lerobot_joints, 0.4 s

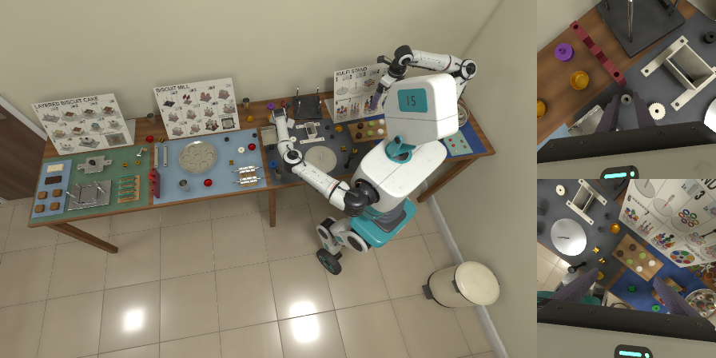R joints 143 64 -110 117 -57 105 54, 330 -290 1106, 0 0 -100, 0 -100 0, 128. L joints 82 10 -93 44 -81 63 -33, 656 41 832, 17 -33 -93, -89 -45 0, 31. Torso joints 334. Base. Camera -60 744 2175, 35 -28 -89, -65 -76 -2
{"right_j1.pos": 143.2, "right_j2.pos": 64.0, "right_j3.pos": -109.8, "right_j4.pos": 117.3, "right_j5.pos": -56.8, "right_j6.pos": 105.0, "right_j7.pos": 53.6, "right_grip.pos": 100, "left_j1.pos": 82.3, "left_j2.pos": 10.3, "left_j3.pos": -92.5, "left_j4.pos": 44.1, "left_j5.pos": -80.8, "left_j6.pos": 62.8, "left_j7.pos": -32.6, "left_grip.pos": 24, "t1.pos": 333.5, "forward.pos": 0.0, "left.pos": 0.0, "turn_left.pos": 0.0}

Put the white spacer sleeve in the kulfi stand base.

{"right_j1.pos": 143.2, "right_j2.pos": 64.0, "right_j3.pos": -109.8, "right_j4.pos": 117.3, "right_j5.pos": -56.8, "right_j6.pos": 105.0, "right_j7.pos": 53.6, "right_grip.pos": 100, "left_j1.pos": 82.7, "left_j2.pos": 10.4, "left_j3.pos": -92.5, "left_j4.pos": 44.5, "left_j5.pos": -80.8, "left_j6.pos": 63.1, "left_j7.pos": -32.3, "left_grip.pos": 0, "t1.pos": 333.6, "forward.pos": 0.0, "left.pos": 0.0, "turn_left.pos": 0.0}
